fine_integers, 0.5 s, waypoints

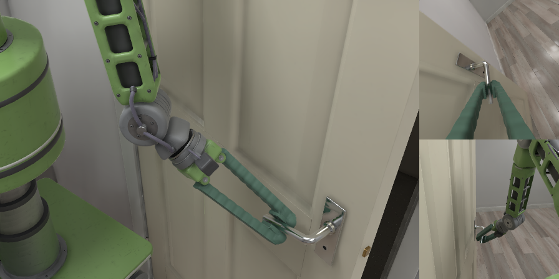R 192 -685 993, 34 -63 -70, -86 9 -49, 11. Camera -345 -924 1657, 63 46 -63, 60 -80 0
19195,-68451,99347,16817,-22186,11620,1118

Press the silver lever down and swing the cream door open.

10198,-63566,101508,15433,-26169,9625,0
